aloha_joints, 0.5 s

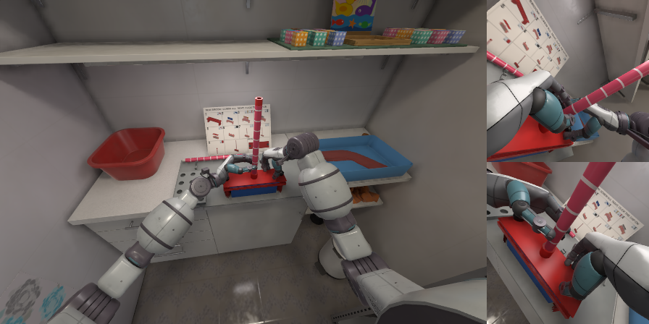R joints 28 24 -9 113 34 -90 -2, 641 -215 991, 0 0 -100, 92 40 0, 42, tips 21 26 153, 30 88 154, 6 90 154. L joints 32 24 -41 99 92 -21 34, 639 -127 1055, -11 -99 0, -99 11 1, 18, tips 22 -38 153, 30 -76 155, 6 -77 154. Torso joints 564. Base. Head -8 42. Camera 113 -11 1552, 74 -10 -67, -14 -99 0
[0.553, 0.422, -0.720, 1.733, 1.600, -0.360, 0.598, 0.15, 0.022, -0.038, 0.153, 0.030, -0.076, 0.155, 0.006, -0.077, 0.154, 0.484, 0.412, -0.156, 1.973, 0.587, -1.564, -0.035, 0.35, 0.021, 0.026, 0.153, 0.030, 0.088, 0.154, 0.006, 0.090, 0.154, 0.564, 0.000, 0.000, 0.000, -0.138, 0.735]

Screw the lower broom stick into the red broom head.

[0.611, 0.360, -0.648, 1.587, 1.886, -0.677, 0.308, 0.03, 0.025, -0.069, 0.141, 0.029, -0.053, 0.146, 0.006, -0.066, 0.150, 0.474, 0.411, -0.160, 1.965, 0.575, -1.544, -0.043, 0.35, 0.021, 0.027, 0.153, 0.030, 0.089, 0.154, 0.006, 0.091, 0.155, 0.563, 0.000, 0.000, 0.000, -0.138, 0.735]
